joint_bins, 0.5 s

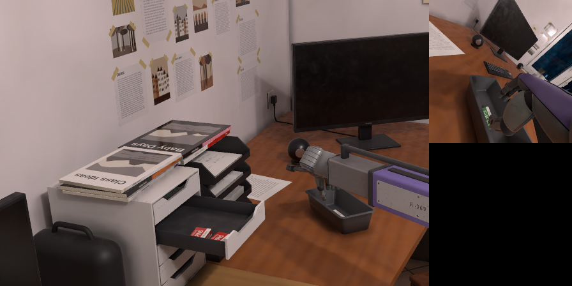R joints 32 88 139 -49 -66 73, 584 -486 79, -1 -26 -97, -5 -97 26, 40, tips 16 20 122, 21 73 123, 4 75 123, -13 78 120, -28 79 107. Torso joints 515. Camera 82 1229 846, 44 -84 -31, -89 -45 -6

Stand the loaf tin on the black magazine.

113 125 170 98 65 186 120 128 129 128 128 130 128 128 128 128 128 128 128 128 128 128 128
